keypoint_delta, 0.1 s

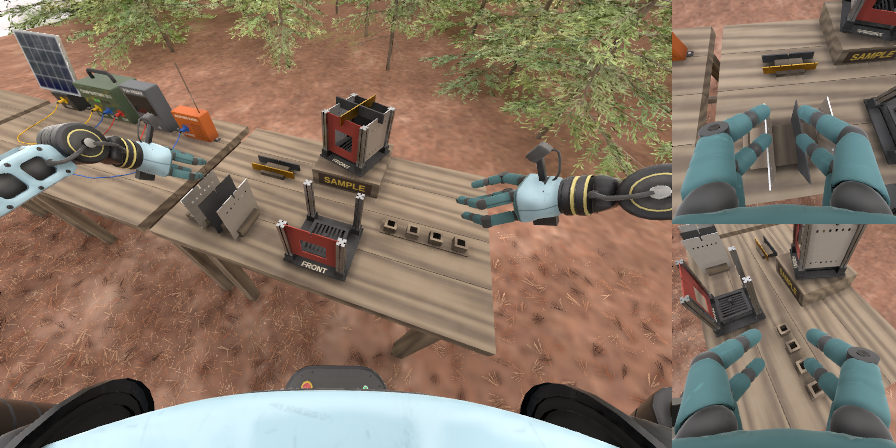R 284 340 317, -54 64 55, 71 0 70, 46, tips 19 -31 131, 19 31 131, -19 31 131, -19 -30 131. L -377 383 478, 32 71 63, 89 0 -45, 28, tips 18 22 131, 19 -22 131, -19 -22 131, -19 22 131. Base. Camera 596, 0 80 60, 100 0 0

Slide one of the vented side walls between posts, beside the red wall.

R500500500497500497504500503t500499500i500500500m500500500r500500500 L485530510488499511475499504i500499500m500499500r500500500 B500500500
